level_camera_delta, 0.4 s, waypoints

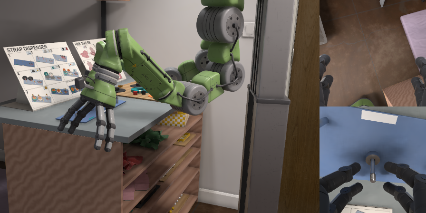R -312 404 1668, -34 94 4, -15 -1 -99, 35, tips 18 -26 146, 18 26 147, -18 25 147, -18 -25 147. L -185 316 930, -33 91 -26, -75 -8 65, 126, tips 18 74 147, 18 -74 147, -18 -74 147, -18 74 147. Base. Camera 449, 1 24 97, 100 -3 0

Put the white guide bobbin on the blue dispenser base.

R521444540500515500489t500503500i500495499m500495499r500505499 L500500500 B500500500
